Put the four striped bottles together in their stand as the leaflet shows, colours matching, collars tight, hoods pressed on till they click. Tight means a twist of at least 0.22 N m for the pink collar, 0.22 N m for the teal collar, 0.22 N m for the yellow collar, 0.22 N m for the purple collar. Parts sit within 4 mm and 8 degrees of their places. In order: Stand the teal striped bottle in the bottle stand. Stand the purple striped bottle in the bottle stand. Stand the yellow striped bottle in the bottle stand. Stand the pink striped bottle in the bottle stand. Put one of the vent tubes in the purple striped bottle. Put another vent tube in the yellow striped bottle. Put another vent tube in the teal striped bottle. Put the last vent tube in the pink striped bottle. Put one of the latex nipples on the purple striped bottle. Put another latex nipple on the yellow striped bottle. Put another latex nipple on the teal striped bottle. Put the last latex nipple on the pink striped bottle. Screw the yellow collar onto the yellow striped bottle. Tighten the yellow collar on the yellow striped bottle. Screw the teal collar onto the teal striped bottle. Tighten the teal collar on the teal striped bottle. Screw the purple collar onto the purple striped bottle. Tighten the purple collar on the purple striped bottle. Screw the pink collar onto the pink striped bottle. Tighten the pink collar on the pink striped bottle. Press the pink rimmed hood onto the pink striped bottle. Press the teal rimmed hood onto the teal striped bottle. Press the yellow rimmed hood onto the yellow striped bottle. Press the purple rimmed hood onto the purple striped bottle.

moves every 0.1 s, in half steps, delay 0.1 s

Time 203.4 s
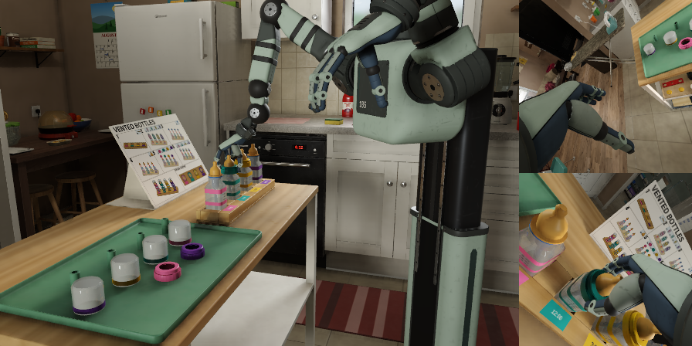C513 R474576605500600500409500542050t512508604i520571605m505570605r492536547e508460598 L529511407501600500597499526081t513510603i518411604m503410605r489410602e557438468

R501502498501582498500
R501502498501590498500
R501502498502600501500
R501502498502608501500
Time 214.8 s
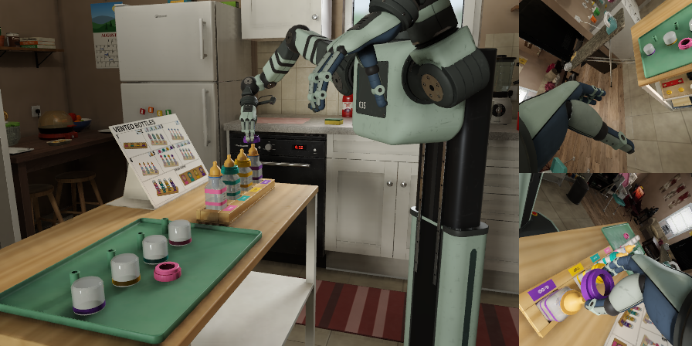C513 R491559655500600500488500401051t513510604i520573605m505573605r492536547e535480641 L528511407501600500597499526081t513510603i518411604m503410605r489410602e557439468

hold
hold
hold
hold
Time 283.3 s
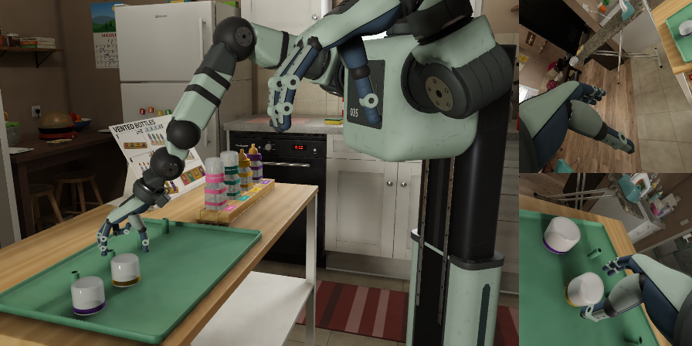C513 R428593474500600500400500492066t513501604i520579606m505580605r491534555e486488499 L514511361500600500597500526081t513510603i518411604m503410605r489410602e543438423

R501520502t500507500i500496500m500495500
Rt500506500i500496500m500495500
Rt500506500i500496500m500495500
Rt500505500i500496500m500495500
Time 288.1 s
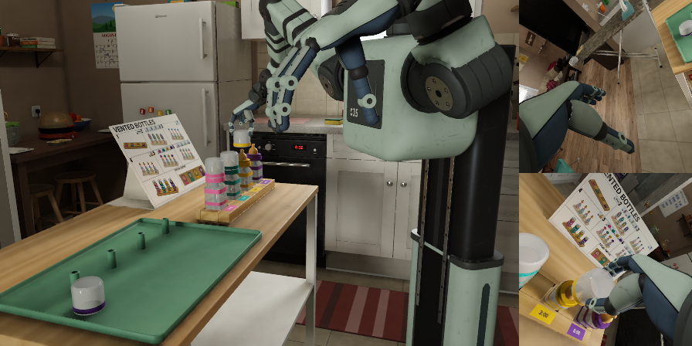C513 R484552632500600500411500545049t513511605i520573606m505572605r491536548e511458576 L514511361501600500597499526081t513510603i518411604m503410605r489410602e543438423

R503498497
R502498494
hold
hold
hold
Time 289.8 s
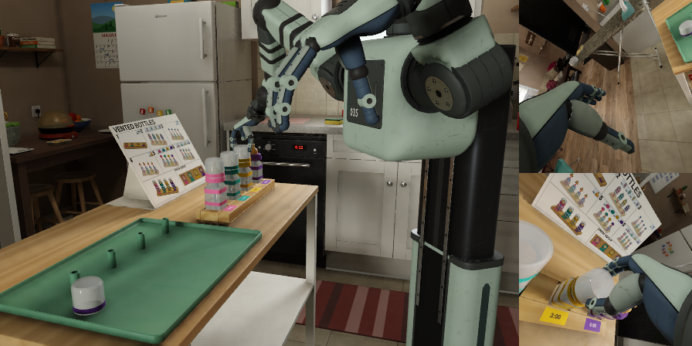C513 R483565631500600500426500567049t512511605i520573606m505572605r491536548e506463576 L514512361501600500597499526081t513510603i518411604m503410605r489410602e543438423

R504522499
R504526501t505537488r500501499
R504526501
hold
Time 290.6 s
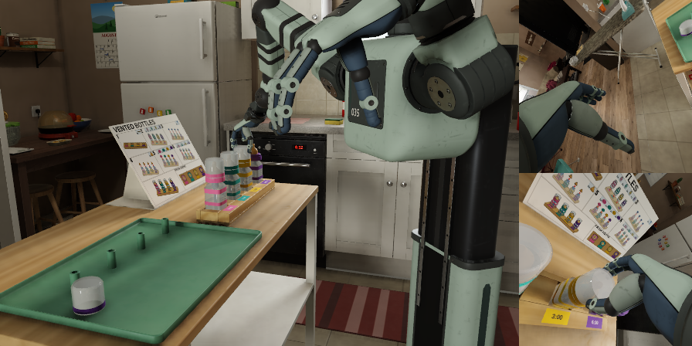C513 R484566631500600501427500568049t512511604i520573606m505572605r491537547e506463575 L514512361501600500597499526081t513510603i518411604m503410605r489410602e543439423

R502478499
R503484497
hold
hold
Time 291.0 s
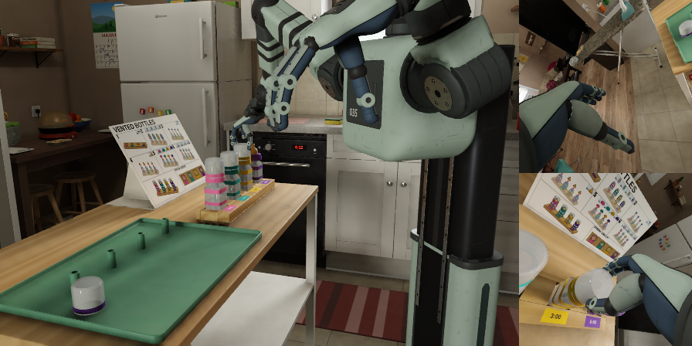C513 R484563631500600500426500568049t512511604i520573606m505572605r491537547e506461574 L514511361501600500597499526081t513510603i518411604m503410605r489410602e543438423

hold
R502508501t502524495i499488499m500488498
R502516499t500504500i500498500m500498500
R502514499t500499500i500501500m500501500
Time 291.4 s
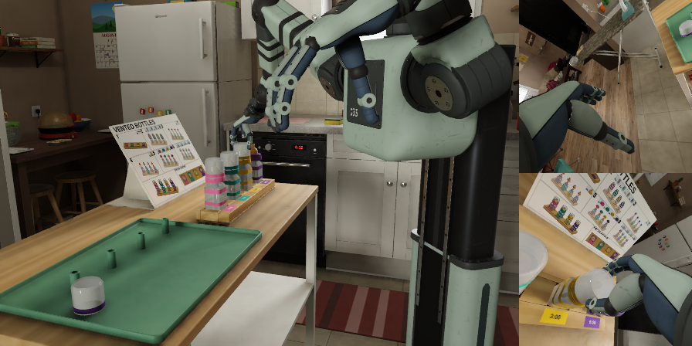C513 R484564631500600500426500568050t512511604i520573606m505572605r491537547e506462575 L514511361501600500597499526081t513510603i518411604m503410605r489410602e543438423

R502504499
Rt500501500i500501500m500501500
Rt501500500i500501500m500501500
Rt500497500i500504500m500504500
Rt500492499i500508500m500507500r500498503
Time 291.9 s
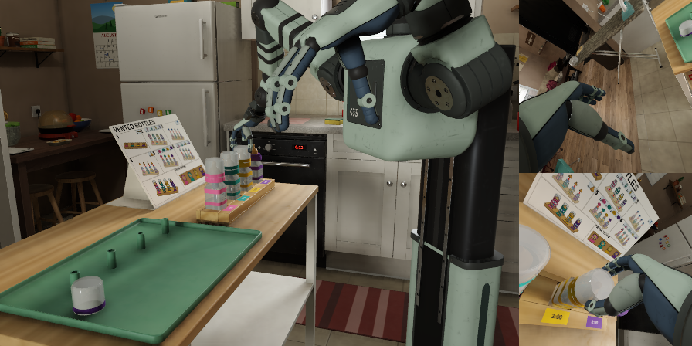C513 R484565631500600500426500568054t512508604i520575606m505575605r491537547e506463576 L514511361501600500597499526081t513510603i518411604m503410605r489410602e543438423

Rt500488500i500509500m500510500r500499504
R502494499i500508500m500508500r500499504
R501476496r500499505
R500456487500498500500t500499500m500501500
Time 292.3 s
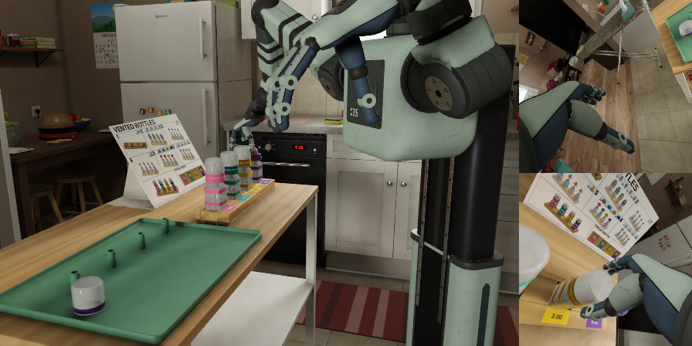C513 R484565631500600500426500568077t512496604i520586605m505585606r491535551e506462575 L514511361501600500597499526081t513510603i518411604m503410605r489410602e543438423

R488454459500494500500i500499500m500498500r500499504
R477466426500490500500i500499500m500497500
R466480406499486502500i500501499
R464492399500484500500
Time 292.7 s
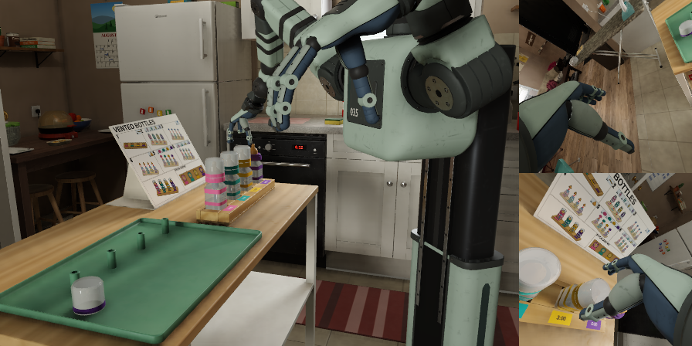C513 R480557620500600500423500564074t512496604i520582607m505583605r491534555e505454564 L514511361501600500597499526081t513510603i518411604m503410605r489410602e543438423

R465498397500484500500i500501499
R465498397500484500500i500501499
R463498397498482501500i500502499
R465498397498482499500i500503498
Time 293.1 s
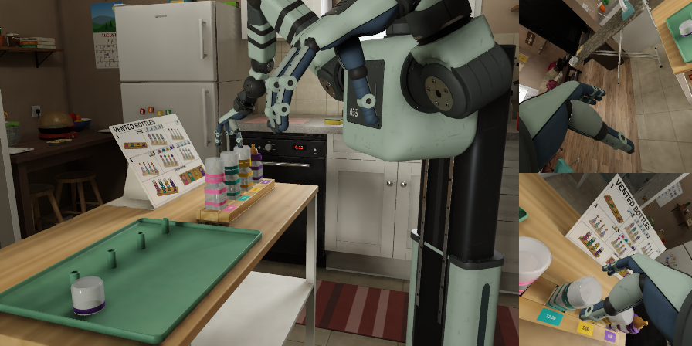C513 R472556598500600501416500554072t512496604i520579607m505582605r491534556e501451549 L514511361501600500597499526081t513510603i518411604m503410605r489410602e543438423

R465496397500482500500i500504498
R463496397500480500500i500504498
R463498397499480502500i501504498
R463498397499480502500i501503498
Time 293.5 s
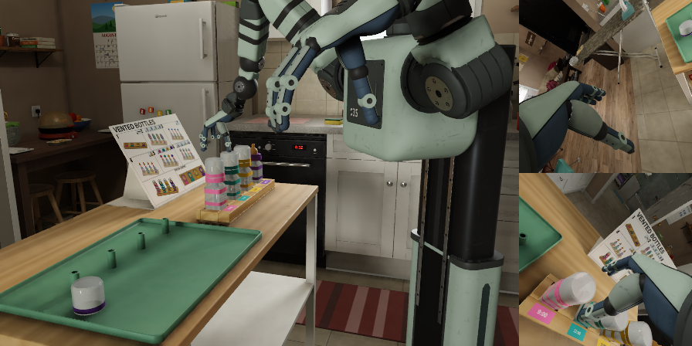C513 R463556573500600501408500540072t512496604i519580607m505582605r491534556e500449533 L514512361501600500597499526081t513510603i518411604m503410605r489410602e543438423

R465500397498480499500i501503498
R462502398498478499500i500503498
R462506398500478500500i500504498
R464508399500480500500i500504498
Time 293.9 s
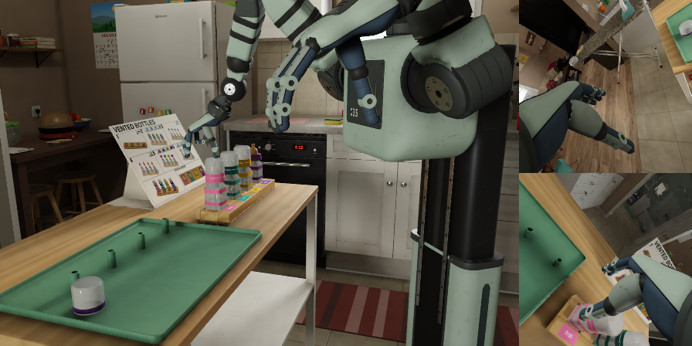C513 R456557554500600500404500527072t512496604i520579607m505582606r491534556e500451517 L514512361501600500597499526081t513510603i518411604m503410605r489410602e543438423

R464512399500480500500i500504498e506516439
R464516399500478500500e505506470
R465520402498480501500i500503498e501502498
R465522403498480501500i500503498e492510498
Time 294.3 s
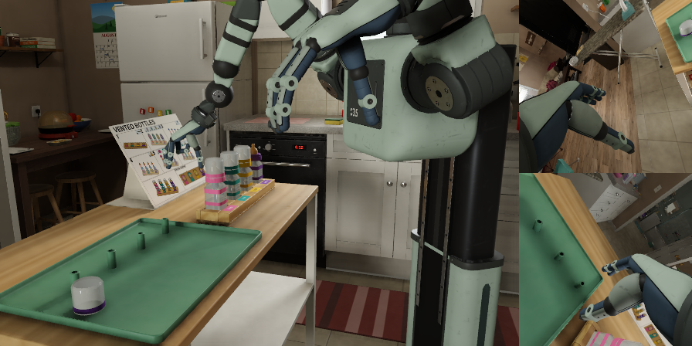C513 R448560532501600501401501511072t512496604i519579607m505582606r491534556e502453509 L514512361501600500597499526081t513510603i518411604m503410605r489410602e543438423

R465528403500480500500i501503498e484520491
R465532403500480500500i501504498e479528485
R465534403499480502500i501504498e476534489
R464534405499480502500i500504498e474538488
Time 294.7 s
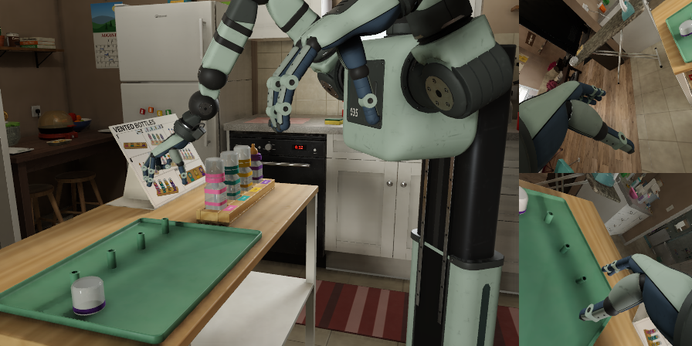C513 R440567508500600500400500495072t512496604i520579607m505582606r491534556e498458506 L514512361501600500597499526081t513510603i518411604m503410605r489410602e543438423

R466534406500482500500i500504498e474542482
R466536406500482500500i500503498e471546485
R466536406499482502500i500503498e472554481
R466534406499482502500i500503498e474556484
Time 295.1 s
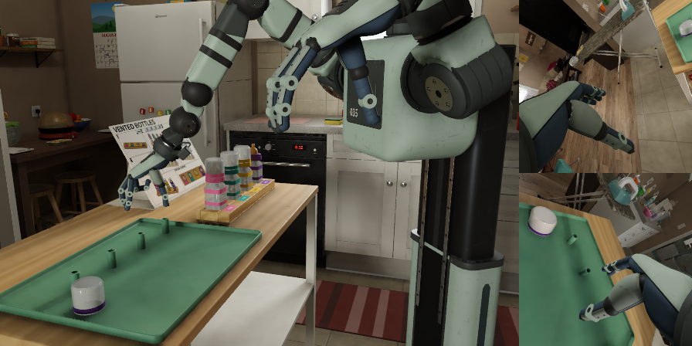C513 R433574490501600500401501483072t512496604i520579607m505582606r491534556e493467503 L514512361500600500597499526081t513510603i518411604m503410605r489410602e543438423

R467534404500482500500i500504498e474562484
R467534404500482500500e474566490
R466534406499484502500i501504498e477574485
R465532410499484502500i501504498
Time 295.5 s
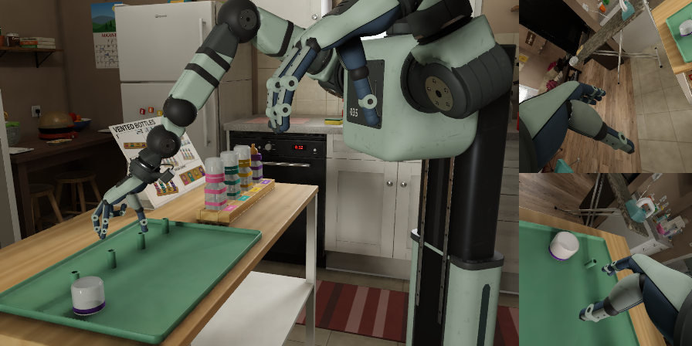C513 R426582469501600500404501470072t512496604i519579607m505582606r491534556e488481500 L514512361501600500597499526081t513510603i518411604m503410605r489410602e543438423

R469530415499486502500i501503498
R475526425499488502500i500503498
R480520442499490502500i500503498
R484514455499492502500i500504498
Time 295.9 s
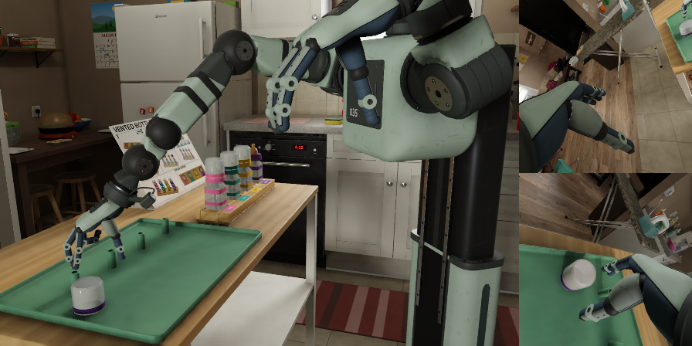C513 R419588451500600500408500462072t512496604i520579607m505582606r491534556e487496493 L514512361501600500597499526081t513510603i518411604m503410605r489410602e543438423

R492508477i500504498
Ri500504498
hold
Ri501503498
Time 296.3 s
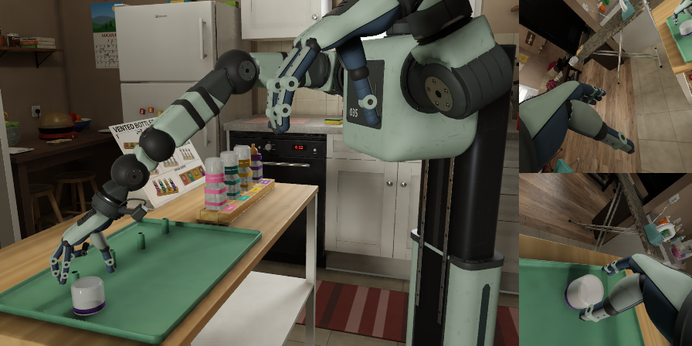C513 R418590446500600500409500459072t512496604i519579607m505582606r491534556e488501492 L514512361501600500597499526081t513510603i518411604m503410605r489410602e543438423

Ri501503498
Ri500503498
R501498504i500504498
R502496507i500504498
Ri500504498
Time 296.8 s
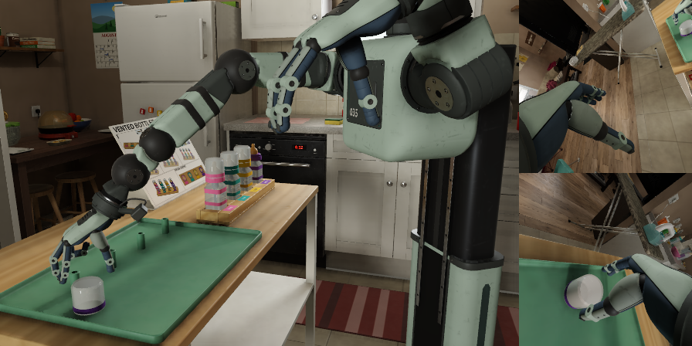C513 R418590447500600500409500460072t512496604i519579607m505582606r491534556e488500492 L514512361501600500597499526081t513510603i518411604m503410605r489410602e543438423

Ri500504498
Ri501504498
Ri501503498
R502508501t500504500i501505498m500497500
R504524501t500505500i500503498m500496500
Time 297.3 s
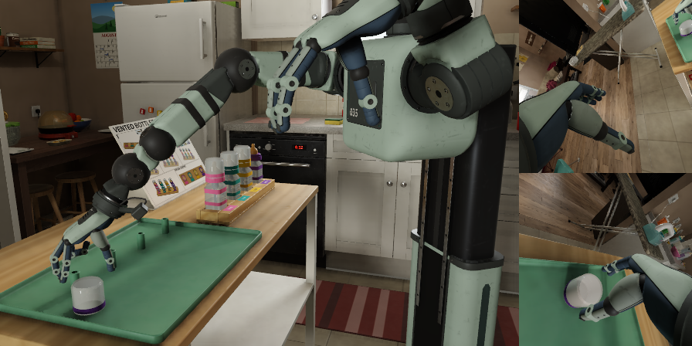C513 R417590447500600500409500460071t512497604i520580607m505582605r491534556e488501492 L514512361500600500597499526081t513510603i518411604m503410605r489410602e543438423

R506534502t500505500i500503498m500496500
R506532502t500505500i500503498m500495500
R503522503t500505500i500503498m500495500
Rt500505500i500503498m500495500
